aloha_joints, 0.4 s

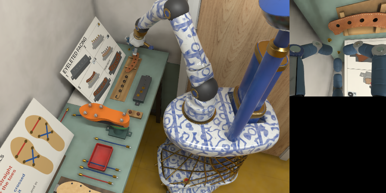R joints 60 34 2 106 -4 16 -81, 348 -475 92, 21 -35 -91, 90 44 4, 23, tips 0 -20 132, 17 10 132, -17 10 132. Torso joints 529. Base. Camera 328 662 1178, -1 -58 -81, -100 7 -3
[1.055, 0.596, 0.036, 1.854, -0.068, 0.273, -1.413, 0.16, 0.000, -0.020, 0.132, 0.017, 0.010, 0.132, -0.017, 0.010, 0.132, 0.529, 0.000, 0.000, 0.000]

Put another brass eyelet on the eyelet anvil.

[1.048, 0.713, 0.023, 1.630, -0.033, 0.489, -1.358, 0.16, 0.000, -0.019, 0.132, 0.017, 0.009, 0.133, -0.017, 0.009, 0.132, 0.529, 0.000, 0.000, 0.000]
